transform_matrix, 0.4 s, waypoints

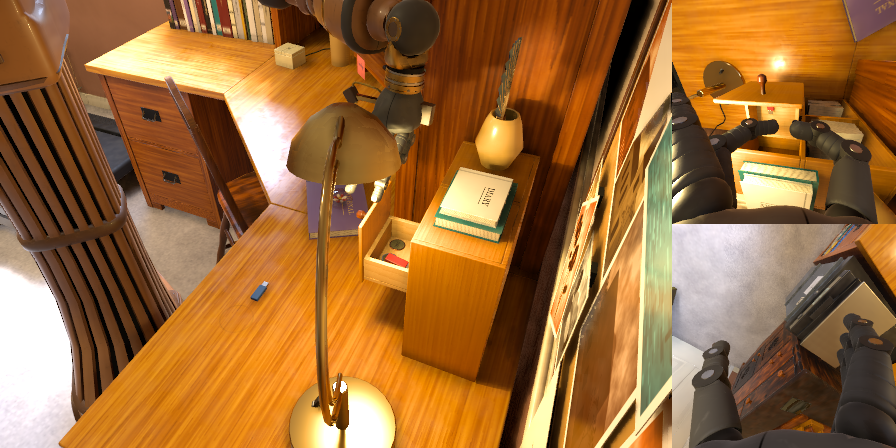R 699 -237 354, 0 0 -100, 0 100 0, 126, tips 0 -75 145, 23 74 147, 0 74 147, -23 74 147. L 461 657 322, 8 -15 -99, -64 75 -16, 11, tips 0 15 129, 23 -101 131, 0 -13 130, -23 -102 129. Camera 1078 364 816, -71 22 -67, 33 94 -4
right matrix: -1.000 0.000 -0.002 0.699 0.000 1.000 -0.001 -0.237 0.002 -0.001 -1.000 0.354; gripper: 0.126; thumb: 0.000 -0.075 0.145; index: 0.023 0.074 0.147; middle: 0.000 0.074 0.147; ring: -0.023 0.074 0.147
left matrix: -0.766 -0.637 0.082 0.461 -0.642 0.753 -0.145 0.657 0.031 -0.164 -0.986 0.322; gripper: 0.011; thumb: 0.000 0.015 0.129; index: 0.023 -0.101 0.131; middle: 0.000 -0.013 0.130; ring: -0.023 -0.102 0.129

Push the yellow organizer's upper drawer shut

right matrix: -1.000 0.001 0.000 0.699 0.001 1.000 -0.001 -0.237 0.000 -0.001 -1.000 0.354
left matrix: -0.782 -0.623 -0.026 0.412 -0.623 0.782 0.011 0.609 0.014 0.024 -1.000 0.277; gripper: 0.000; thumb: 0.000 0.010 0.129; index: 0.023 -0.102 0.130; middle: 0.000 -0.006 0.130
